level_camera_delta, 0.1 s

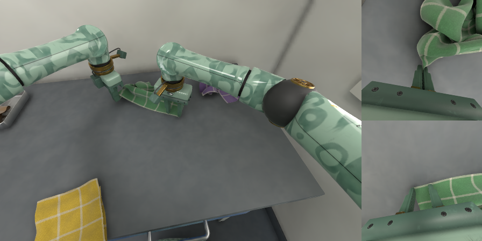R -24 447 391, 0 100 0, -94 0 35, 33. L -245 431 447, -1 100 0, 71 0 -70, 2. Base. Head 0 52. Camera 1323, 0 79 61, 100 0 0

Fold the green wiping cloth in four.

R500504500500500500500 L500500500500500500498 B500500500 E500500
